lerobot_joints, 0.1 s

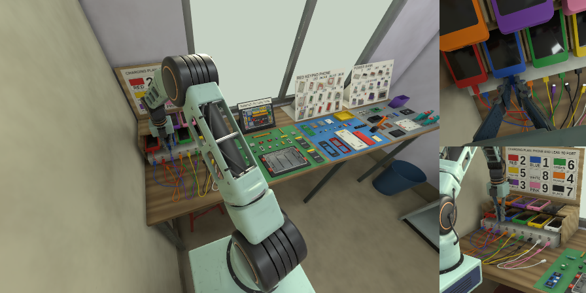R joints -12 48 10 80 -12 48 26, 612 180 95, 9 0 -100, 0 -100 0, 11. Torso joints 372. Base. Camera -5 110 708, 64 -22 -74, -32 -95 0
{"j1.pos": -11.8, "j2.pos": 48.2, "j3.pos": 9.8, "j4.pos": 80.4, "j5.pos": -12.3, "j6.pos": 47.8, "j7.pos": 26.0, "grip.pos": 8, "t1.pos": 372.4, "forward.pos": 0.0, "left.pos": 0.0, "turn_left.pos": 0.0}

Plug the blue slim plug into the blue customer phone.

{"j1.pos": -11.5, "j2.pos": 48.5, "j3.pos": 10.1, "j4.pos": 79.8, "j5.pos": -12.1, "j6.pos": 48.4, "j7.pos": 25.7, "grip.pos": 19, "t1.pos": 372.4, "forward.pos": -0.2, "left.pos": 0.0, "turn_left.pos": 0.0}
